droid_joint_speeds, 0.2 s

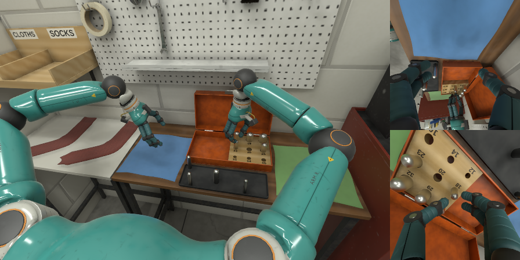R joints 118 66 -63 87 -82 101 100, 581 -201 95, 4 5 -100, -65 76 1, 23, tips 0 -20 145, 12 19 147, -12 20 147. L joints 140 76 -89 107 -65 64 63, 531 92 132, 18 -42 -89, 98 8 16, 90, tips 0 54 146, 12 -53 147, -12 -53 147. Torso joints 319. Base. Camera -34 -179 596, 77 18 -61, 17 -98 -7

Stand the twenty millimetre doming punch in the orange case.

[0.04, 0.20, 0.13, 0.66, 0.23, 0.08, 0.53, 0.75, 0.000, -0.012, 0.003, 0.000, 0.012, 0.000, 0.000, 0.010, 0.000, 0.00, 0.00, 0.00, 0.00, 0.00, 0.00, 0.00, 0.29, 0.000, 0.000, 0.000, 0.000, 0.000, 0.000, 0.000, 0.000, 0.000, 0.000, 0.000, 0.000, 0.00]
